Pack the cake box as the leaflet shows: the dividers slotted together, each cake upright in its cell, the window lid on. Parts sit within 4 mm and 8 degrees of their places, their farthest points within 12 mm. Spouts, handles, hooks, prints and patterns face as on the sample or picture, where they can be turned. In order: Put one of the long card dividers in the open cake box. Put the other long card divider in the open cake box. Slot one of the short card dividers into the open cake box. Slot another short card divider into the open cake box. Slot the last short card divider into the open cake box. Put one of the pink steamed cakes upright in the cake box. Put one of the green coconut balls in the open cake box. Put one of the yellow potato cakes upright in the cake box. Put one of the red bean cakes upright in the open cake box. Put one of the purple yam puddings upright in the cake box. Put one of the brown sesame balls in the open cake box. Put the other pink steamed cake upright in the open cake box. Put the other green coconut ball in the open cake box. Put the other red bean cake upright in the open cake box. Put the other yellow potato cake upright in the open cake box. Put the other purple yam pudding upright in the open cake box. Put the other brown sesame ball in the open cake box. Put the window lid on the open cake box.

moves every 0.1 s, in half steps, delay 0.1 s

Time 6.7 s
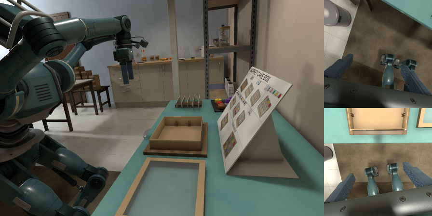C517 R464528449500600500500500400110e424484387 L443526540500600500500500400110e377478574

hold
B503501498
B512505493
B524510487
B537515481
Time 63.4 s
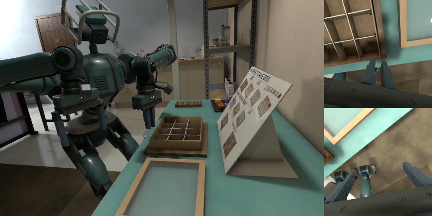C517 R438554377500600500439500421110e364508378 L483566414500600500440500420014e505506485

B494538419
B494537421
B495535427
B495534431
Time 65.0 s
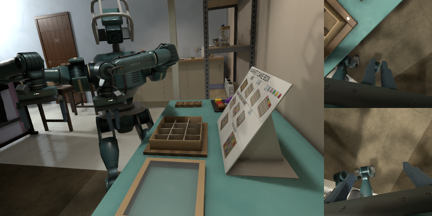C517 R393554409500600500407500464110e329508448 L450566418500600500407500462014e506506468

L542500520
L570500535500496500500
L589500545500494500500
L601500551500492500500e601488547
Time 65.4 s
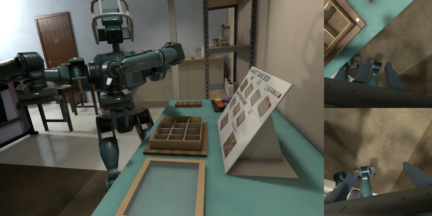C517 R393554409500600500407500463110e329508448 L459566422500600500408500461037e516505470

L603500551502494500500e595484555
L601500551502494500500
L603502553502492500500
L603502553500492500500
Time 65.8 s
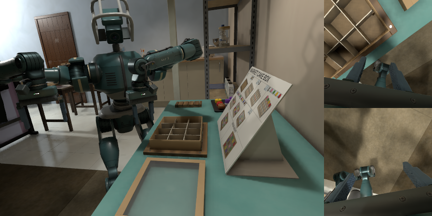C517 R393554409500600500407500464110e329508448 L480566433500600500410500457054e537503482

L603500551500494500500
L603500551502494500500e567500583
L601500551502494498500
L601500551500492498500
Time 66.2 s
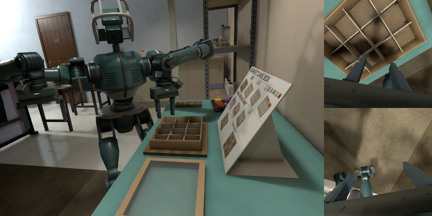C517 R393554409500600500407500464110e329508448 L502566444499600500412499452054e554504498

L601500553500492500500
L603500553500494500500
L601500553502494498500e533514592
L601502553502494498500e525514590
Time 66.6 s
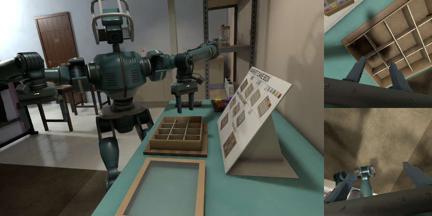C517 R393554409500600500407500464110e329508448 L524566455499600499415499447054e565507519

L601502553500492500500e519520592
L603500553500492500500e513522590
L601498551500494498500e507522582
L601500553502494498500e501520570
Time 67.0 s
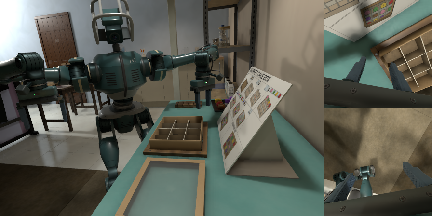C517 R393554409500600500407500464110e329508448 L546566466499600499418499443054e569511538

L601502553502492498500
L601500553500492498500
L601500553500494498500
L601500555500494498500
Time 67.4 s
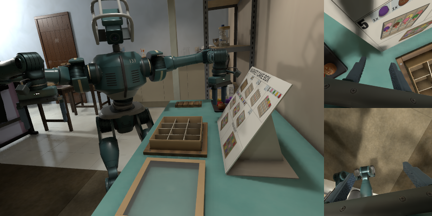C517 R393554409500600500407500464110e329508448 L567566478500600500421500439054e569516553

L601500555502494498500
L601500553502494500500
L601502553500494500500
L601502553500494498500
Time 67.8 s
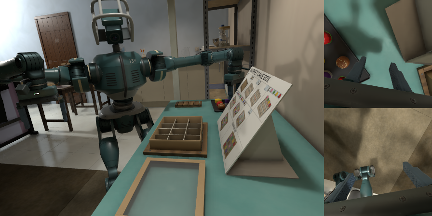C517 R393554409500600500407500464110e329508448 L589566490499600500423500436054e567519561

L603500553500494498500
L603500553502494498500
L601500553502494498500
L601500553500494498500e504484470
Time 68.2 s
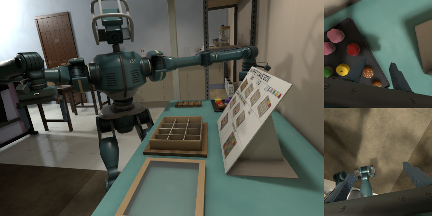C517 R393554409500600500407500464110e329508448 L611567501499600500426499432054e567520562

L599502551500494498500
L593514547500492496500
L582534541502492498500
L554544527
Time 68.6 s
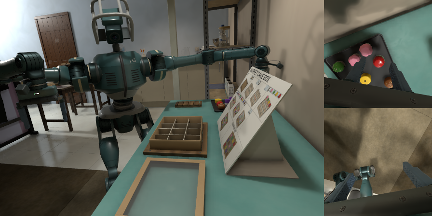C517 R393554409500600500407500464110e329508448 L631568513499600500430499429054e569517553

L524546508500498498500
L508532500
L502512498500498498500
hold
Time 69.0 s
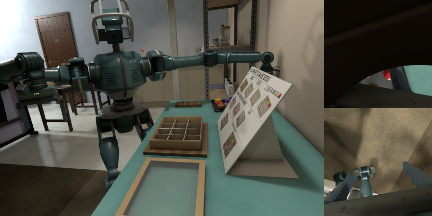C517 R393554409500600500407500464110e329508448 L639577516499600500432499427054e570519545

hold
hold
hold
L502500498
hold
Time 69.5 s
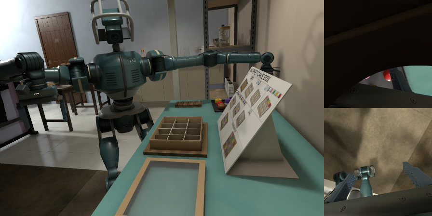C517 R393554409500600500407500464110e329508448 L639577516500600500432500426054e570519546

hold
hold
L490514506500500500497
L482528512
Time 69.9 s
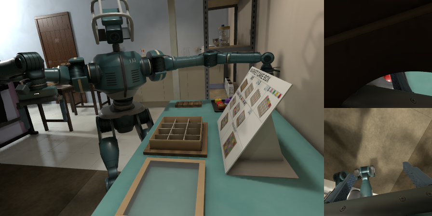C517 R393554409500600500407500464110e329508448 L639577516500600500432500426054e570519545

L484538512
L494540506500500500497
L498526500
L500510500
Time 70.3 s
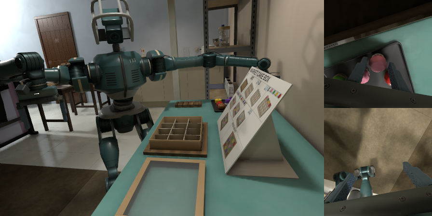C517 R393554409500600500407500464110e329508448 L636585518500600500432500426048e569521551

hold
L500500500500500500497
L500500500500500500496
hold
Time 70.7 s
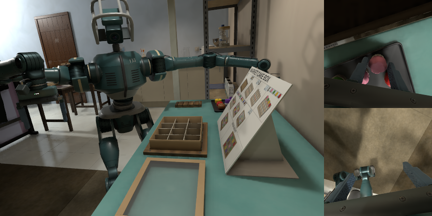C517 R393554409500600500407500464110e329508448 L636585518500600500432500426044e569521551

L500500500500500500497
hold
L500500500500500500497
hold
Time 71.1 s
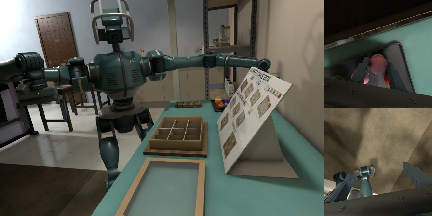C517 R393554409500600500407500464110e329508448 L636585518500600500432500426040e569521551

hold
hold
L500500500500500500497
L500500500500500500496
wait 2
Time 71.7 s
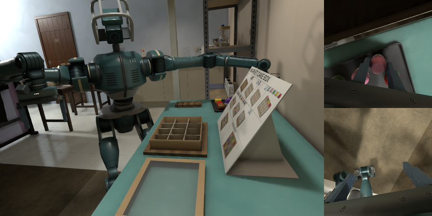C517 R393554409500600500407500464110e329508448 L636585518500600500432500426036e569521551

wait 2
L500498500500500500497
L500498500500500500496
L500498500500500500508
L500498500
hold
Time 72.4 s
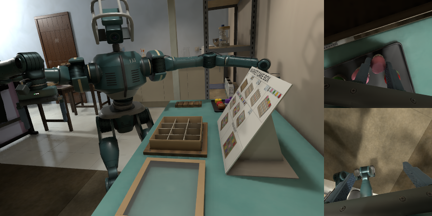C517 R393554409500600500407500464110e329508448 L636585518500600500432500426033e569521551

hold
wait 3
L500476500
L500450498
L494428494500502500500
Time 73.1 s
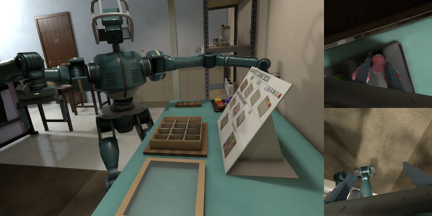C517 R393554409500600500407500464110e329508448 L636583518500600500432500426034e569521551

L486422490500506500500
L466434478500518500500
L446452463500530500500
L435462455500538502500
